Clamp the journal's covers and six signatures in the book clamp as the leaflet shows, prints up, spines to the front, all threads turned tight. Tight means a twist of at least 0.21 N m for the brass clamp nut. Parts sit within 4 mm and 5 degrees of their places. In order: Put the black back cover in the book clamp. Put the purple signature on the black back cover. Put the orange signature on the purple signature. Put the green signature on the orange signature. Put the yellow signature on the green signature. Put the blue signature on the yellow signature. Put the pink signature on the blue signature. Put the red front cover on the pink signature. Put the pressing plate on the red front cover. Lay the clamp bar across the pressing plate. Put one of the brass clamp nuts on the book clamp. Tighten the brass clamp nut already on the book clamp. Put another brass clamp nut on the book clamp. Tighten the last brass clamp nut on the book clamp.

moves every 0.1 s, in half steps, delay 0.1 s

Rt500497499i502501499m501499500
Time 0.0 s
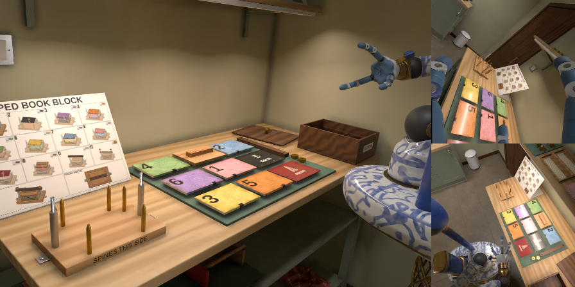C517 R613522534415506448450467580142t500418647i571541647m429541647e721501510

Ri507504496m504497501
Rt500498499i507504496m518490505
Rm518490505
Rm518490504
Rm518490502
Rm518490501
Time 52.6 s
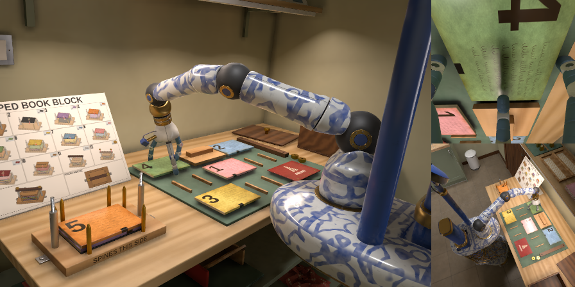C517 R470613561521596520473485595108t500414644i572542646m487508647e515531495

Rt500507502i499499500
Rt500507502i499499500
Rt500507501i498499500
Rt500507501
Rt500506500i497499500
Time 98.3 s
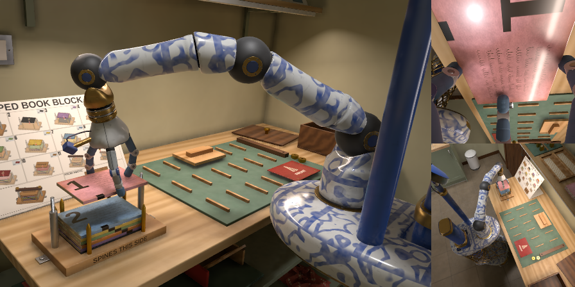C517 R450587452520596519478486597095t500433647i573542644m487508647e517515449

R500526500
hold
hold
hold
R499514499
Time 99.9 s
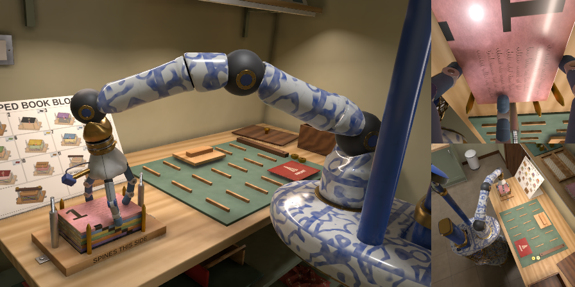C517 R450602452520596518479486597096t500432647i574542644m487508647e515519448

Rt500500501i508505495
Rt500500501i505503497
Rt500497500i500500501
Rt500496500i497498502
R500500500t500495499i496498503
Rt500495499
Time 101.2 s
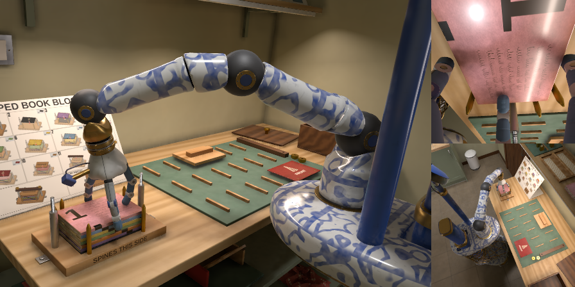C517 R450602452520596518479486597108t500418646i576544644m487508647e515520448

R501448501t500493498
R503420503t500495498
R507404507t500496499
R529412524500500506500t500498499
R553430546500498508500
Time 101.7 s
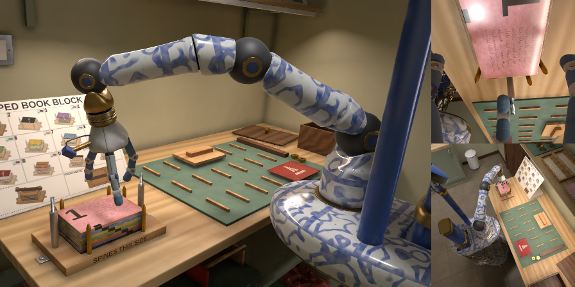C517 R452582454518597518480486597114t500409643i576544644m487508647e521508450

R573458562500498511500t500501500
R580484569502500513500t500501500e587404518
R585496573502498513500e587418518
R588498573502498513500
R588500573505500513500
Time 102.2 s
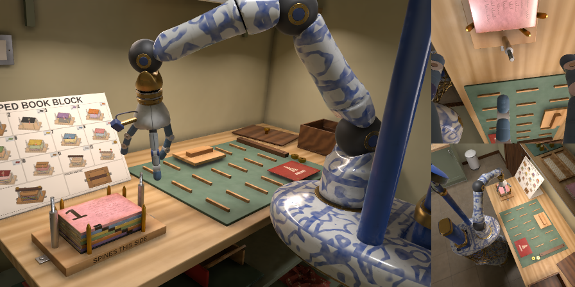C517 R473577472505598519480483596113t500410643i576544644m487508647e544483455

R586502572506500511500
R585504570506500511500
R583506572509500511500
R585506573510500510500
R583506572512500508500
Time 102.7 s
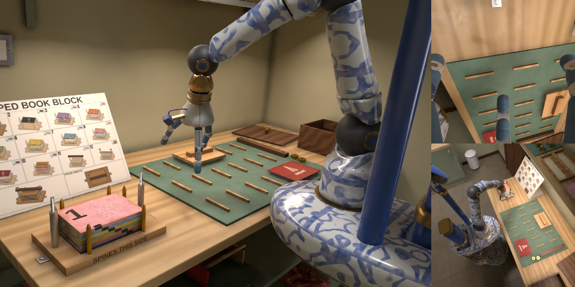C517 R496578492494597525482474595113t500410643i576544644m487508647e565472463

R583506572512500505500
R583506572513500504500
R583506572513502498500
R582506570513502495500
R581508572511502491500
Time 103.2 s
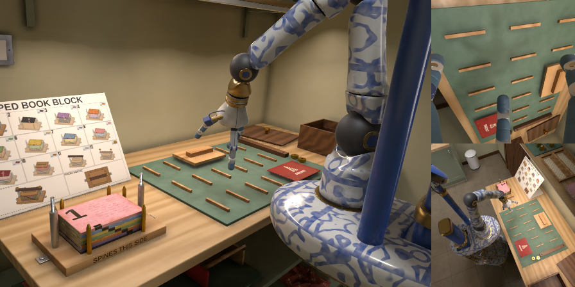C517 R518580512492593535483464592113t500410643i576544644m487508647e581469469

R582510573511502488500
R581510575508502486500
R581512575504502484500
R579514576501502482500
R579518576498502482500
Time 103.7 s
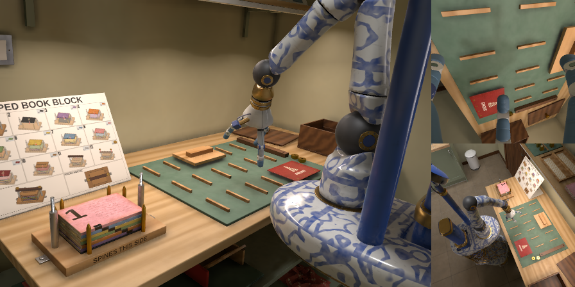C517 R540584531503592539480463591113t500410643i576544644m487508647e584468472

R578518575497500483500
R582520576494500483500
R582520576492500485500
R581522578490502488500
R582522576488502489500
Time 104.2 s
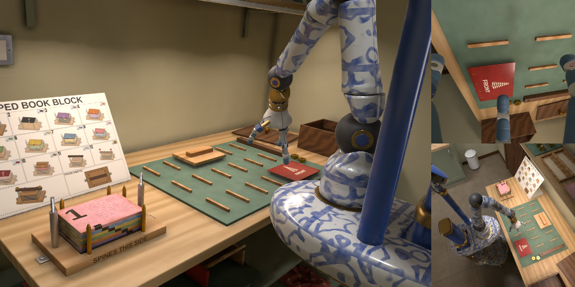C517 R562589550515594532475473593113t500410643i576544644m487508647e573471479

R581522578488500492500
R581522575490498493500
R581522575488498495500
R578526569490498496500
R570532562491500497500
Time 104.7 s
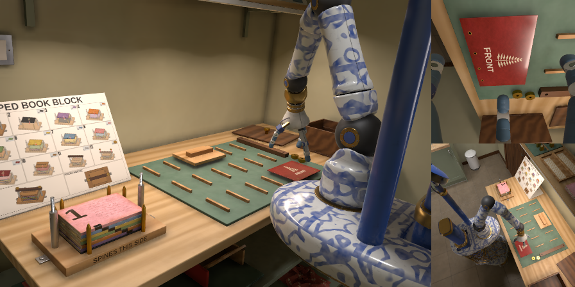C517 R584596570520596521473485595113t500410643i576544644m487508647e570478499

R545538539496500499500
R521538519
R504522504
hold
R501500499
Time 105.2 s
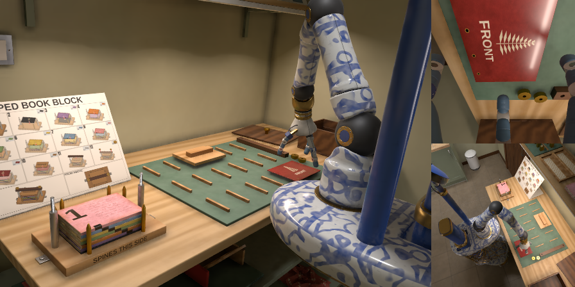C517 R590603575520596519473487595113t500410643i576544644m487508647e570483509

hold
R500502500
R497514500
R496528502
R497538503499502501500
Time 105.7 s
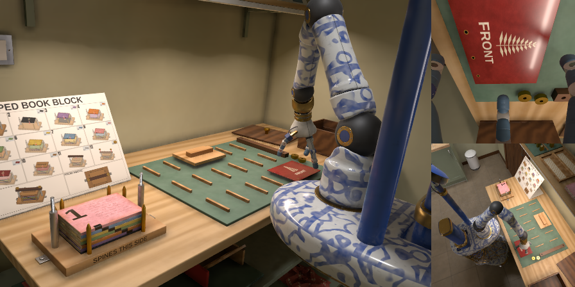C517 R590606576521596519473487595113t500410643i576544644m487508647e569484511

R497538500
R499534499
R499528499
R500516500
hold
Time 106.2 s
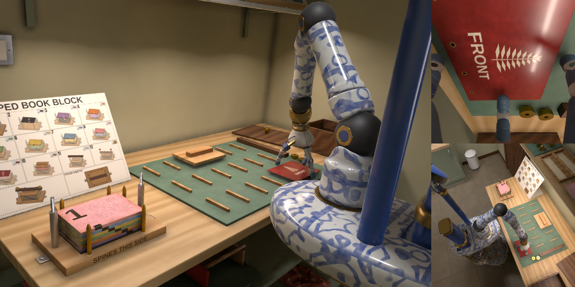C517 R590614576520596518474487596113t500410643i576544644m487508647e568489516

hold
hold
Rt500506502i495497503
Rt500512505
Rt500512505
Rt500512505
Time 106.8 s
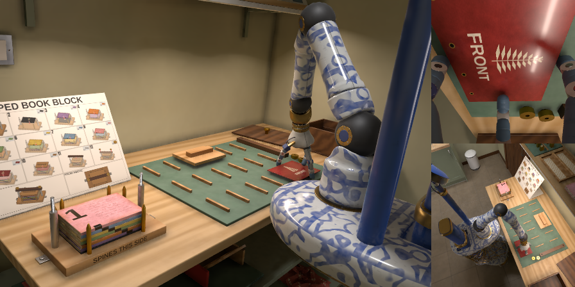C517 R590614576520596518474487596103t500420647i572542646m487508647e568489516

Rt500513504
Rt500513504i499499500
Rt500513503i500498500
Rt500513503i499496501
Rt500510502i497492503
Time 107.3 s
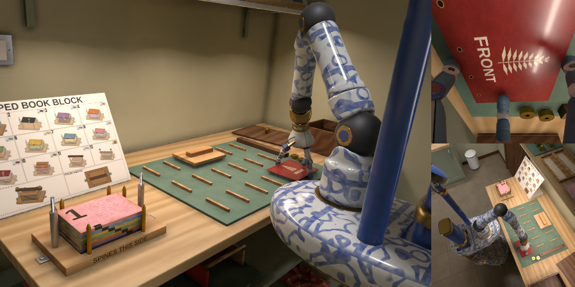C517 R590614576520596518474488596100t500430650i576546643m487508647e568489516

Rt500508501
Rt500505500
hold
R500498500
R500486500
R500472500
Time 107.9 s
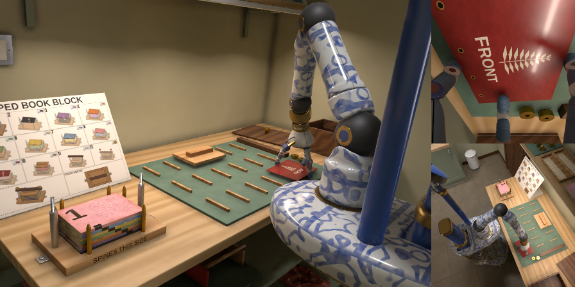C517 R590614576520596518474488596101t500430650i578545643m487508647e568488516

R500458500
R500450500
R501454501
R500468500
R500484500
